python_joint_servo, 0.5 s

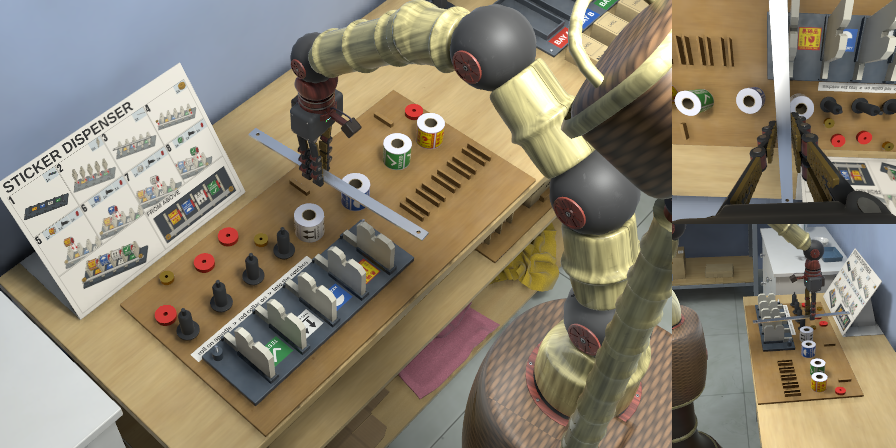R joints 9 20 26 84 0 49 -7, 643 -94 156, 1 -1 -100, 2 100 -1, 21. Torso joints 246. Base. Camera -102 821 1492, 38 -49 -79, -80 -60 -1
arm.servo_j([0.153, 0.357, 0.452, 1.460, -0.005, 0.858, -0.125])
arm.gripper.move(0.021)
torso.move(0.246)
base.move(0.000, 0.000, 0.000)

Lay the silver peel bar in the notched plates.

arm.servo_j([0.070, 0.275, 0.486, 1.558, 0.005, 0.822, 0.609])
arm.gripper.move(0.000)
